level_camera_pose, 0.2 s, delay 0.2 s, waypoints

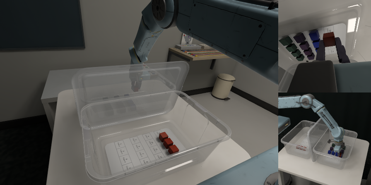R -7 363 700, -7 99 15, 92 1 38, 25. Base. Camera 441, 3 49 87, 100 -6 0
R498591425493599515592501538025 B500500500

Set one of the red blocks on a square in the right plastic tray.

R498593425493599516592501538000
